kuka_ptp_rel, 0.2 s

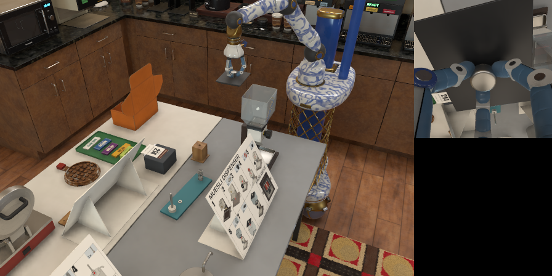R joints 45 31 25 68 -12 83 -74, 516 -255 1159, 0 1 -100, 60 80 1, 22, tips 0 -19 146, 17 10 146, -16 9 146. Torso joints 584. Base. Camera 1918 429 1924, -69 -41 -59, -50 87 -2

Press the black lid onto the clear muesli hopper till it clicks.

PTP_REL {A1 -1.92, A2 -3.24, A3 0.44, A4 1.27, A5 0.75, A6 1.47, A7 3.21}
GRIP(7.7)
